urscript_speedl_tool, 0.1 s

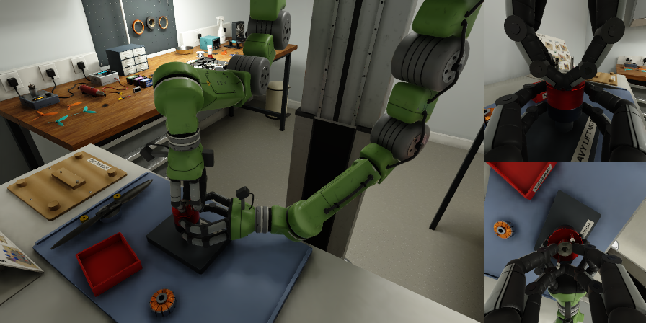R -108 419 463, 0 100 0, 7 0 100, 17, tips 19 -16 145, 18 17 145, -18 3 145, -18 -5 145. L -121 464 464, -100 0 5, 5 0 100, 49, tips 19 32 146, 18 -33 146, -18 -34 146, -18 33 146. Base. Camera 549, 0 56 83, 100 0 0

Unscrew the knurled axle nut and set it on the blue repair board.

speedl(in_tool([-0.011, -0.001, 0.000, 0.00, 0.00, -0.08]), a=5) # right
rq_move(252) # right
set_thumb([0.000, 0.000, 0.000]) # right
set_index([0.000, 0.000, 0.000]) # right
set_middle([0.000, 0.000, 0.000]) # right
set_ring([0.000, 0.000, 0.000]) # right
speedl(in_tool([0.000, 0.000, 0.000, 0.00, 0.00, 0.00]), a=5) # left
rq_move(181) # left
set_thumb([0.000, 0.101, 0.021]) # left
set_index([0.000, -0.141, 0.040]) # left
set_middle([0.000, -0.141, 0.040]) # left
set_ring([0.000, 0.131, 0.041]) # left
set_base([0.000, 0.000, 0.00])
